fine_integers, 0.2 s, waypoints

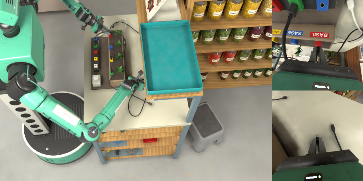R 673 -43 19, 46 53 -71, 76 -65 0, 11. L 506 302 124, 70 -25 -67, 31 95 -2, 11. Base. Camera 512 -987 1649, 6 47 -88, 99 -15 -1
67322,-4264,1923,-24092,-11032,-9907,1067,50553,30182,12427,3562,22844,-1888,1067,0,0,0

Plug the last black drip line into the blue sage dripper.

67323,-4296,3917,-24095,-11039,-9926,0,50557,30266,12606,3555,22792,-1832,0,14,-7,-5
